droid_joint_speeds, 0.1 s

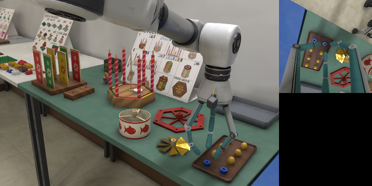R joints 93 99 -109 95 88 -71 -78, 334 -713 51, 0 0 -100, 28 96 0, 39, tips 0 -26 199, 22 13 199, -22 13 199. Torso joints 327. Base. Camera -277 -890 448, 78 51 -36, 55 -84 1

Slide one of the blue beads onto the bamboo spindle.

[0.00, 0.00, 0.00, 0.00, 0.00, 0.00, 0.00, 0.78, 0.000, 0.000, 0.000, 0.000, 0.000, 0.000, 0.000, 0.000, 0.000, 0.000, 0.000, 0.000, 0.00]
